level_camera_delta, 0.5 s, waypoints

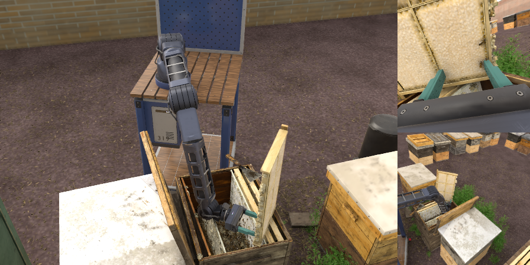R 238 1243 1021, 90 0 -43, -43 7 -90, 80. Camera 1499, 0 59 81, 100 0 0

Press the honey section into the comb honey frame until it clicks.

R481471509501500500501
